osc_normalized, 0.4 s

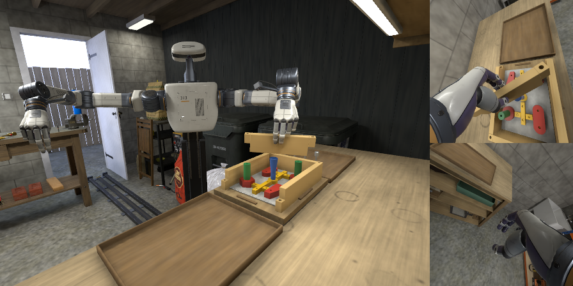R 470 -560 202, -1 0 -100, 94 34 -1, 38, tips 15 20 125, 24 73 125, 7 73 125, -10 40 66, -22 39 60. L 620 263 206, -17 2 -99, -89 42 16, 14, tips 15 -31 124, 23 -60 126, 5 -60 125, -10 -42 56, -22 -41 51. Base. Camera 1307 -77 384, -96 15 -24, 17 99 -4

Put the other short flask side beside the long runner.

[0.000, 0.000, 0.000, 0.000, 0.000, 0.000, 0.20, 0.000, 0.000, 0.000, 0.000, 0.000, 0.000, 0.000, 0.000, 0.000, 0.000, 0.000, 0.000, 0.000, 0.000, 0.000, 0.291, -0.503, 0.024, 0.019, 0.059, -0.482, 1.00, 0.000, 0.000, 0.000, 0.000, 0.000, 0.000, 0.000, 0.000, 0.000, 0.000, 0.000, 0.000, 0.000, 0.000, 0.000, 0.000, 0.000, 0.000]
